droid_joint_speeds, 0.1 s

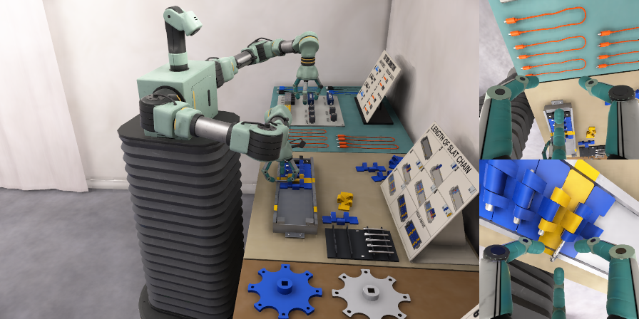R joints 85 12 -98 114 -132 100 -27, 386 21 54, 5 3 -100, 17 -99 -2, 52, tips 0 -33 136, 30 17 138, -30 17 138. L joints 100 79 -85 109 -131 131 17, 389 458 214, -1 0 -100, 83 55 0, 71, tips 0 44 146, 38 -22 146, -37 -21 146. Torso joints 396. Base. Camera 698 -1261 807, -31 84 -45, 94 33 -4

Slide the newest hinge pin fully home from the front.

[0.00, 0.01, 0.00, 0.35, -0.52, 0.07, 0.65, 0.54, 0.000, 0.000, 0.000, 0.000, 0.000, 0.000, 0.000, 0.000, 0.000, 0.00, 0.00, 0.00, -0.01, 0.00, 0.00, 0.00, 0.50, 0.000, 0.000, 0.000, 0.000, 0.000, 0.000, 0.000, 0.000, 0.000, 0.000, 0.000, 0.000, 0.00]
